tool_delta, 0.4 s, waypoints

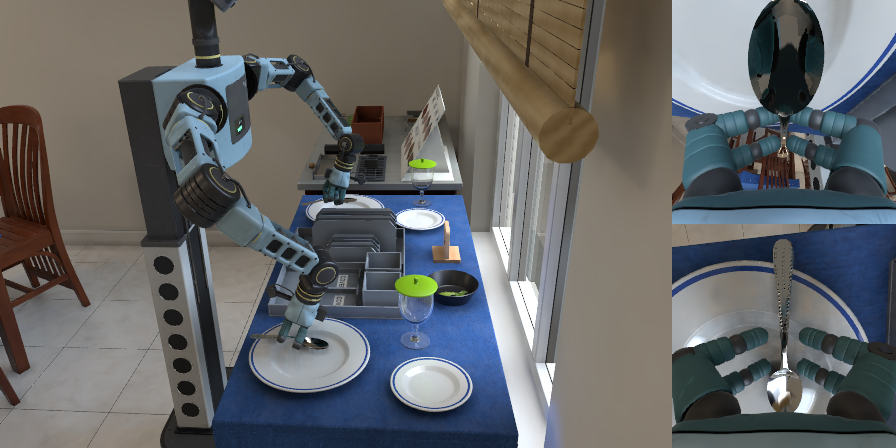R -140 816 1125, -36 93 7, 19 0 98, 26, tips 19 -21 109, 19 21 109, -19 21 109, -19 -21 109. L -55 774 1818, -36 93 -6, 16 0 -99, 1, tips 19 9 107, 19 -8 107, -19 -10 108, -19 10 108. Base. Camera 1591, -2 42 91, 100 4 0

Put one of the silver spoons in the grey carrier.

R497501508500500500501t500500499i500500500m500500500r500501500 L500500500500500500499t500500500i500500500m500503499r500496498 B500500500
